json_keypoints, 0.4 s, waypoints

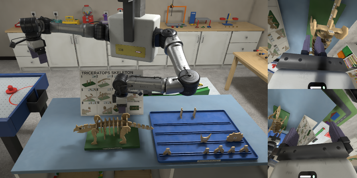R 463 -388 420, 0 0 -100, -40 -91 0, 94. L 445 85 178, 0 0 -100, 92 39 0, 17. Base. Camera 1171 410 813, -80 -28 -53, -34 94 0
{"right": {"points": [462.4, -388.5, 539.8, 485.7, -336.1, 419.9, 439.6, -440.3, 419.6]}, "left": {"points": [445.1, 84.7, 297.6, 461.7, 92.0, 177.6, 428.1, 77.5, 177.7]}, "base": [0.0, 0.0, 0.000]}

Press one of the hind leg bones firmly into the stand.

{"right": {"points": [462.6, -388.3, 539.7, 485.9, -335.9, 419.9, 439.7, -440.2, 419.5]}, "left": {"points": [445.7, 84.5, 290.3, 462.2, 91.6, 170.3, 428.5, 77.2, 170.4]}}
